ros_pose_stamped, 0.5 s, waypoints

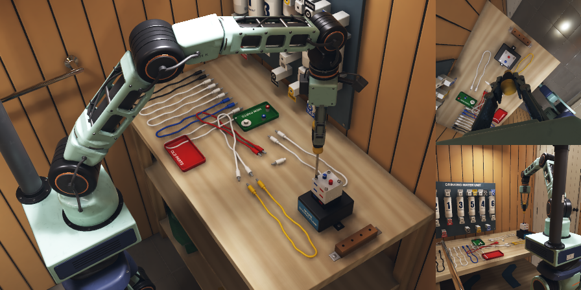R 575 -179 1161, 0 0 -100, -63 -78 0, 28. Base. Camera -28 -877 2037, 30 64 -70, 86 -50 -9
pose: {position: {x: 0.5748, y: -0.1787, z: 1.1608}, orientation: {x: -0.943, y: 0.332, z: -0.001, w: 0.002}}
gripper: {position: 0.0282}
base: {forward: 0.0000, left: 0.0000, turn_left: 0.000}

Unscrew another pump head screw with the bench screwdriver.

pose: {position: {x: 0.5751, y: -0.1790, z: 1.1695}, orientation: {x: -0.908, y: 0.420, z: 0.000, w: 0.002}}
gripper: {position: 0.0000}
base: {forward: -0.0001, left: 0.0001, turn_left: 0.000}
